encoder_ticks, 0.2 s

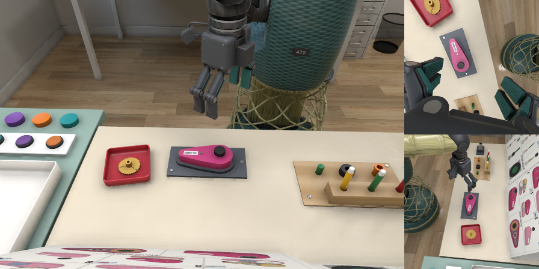R joints 148 37 39 105 131 74 159, 689 -222 958, 0 1 -100, -89 46 0, 112. Torso joints 395. Camera 1164 -184 1311, -71 -12 -69, -17 99 -1
3737,2465,2488,3246,3542,2891,3858,112,395

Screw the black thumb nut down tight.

3748,2474,2493,3260,3544,2902,3867,112,395
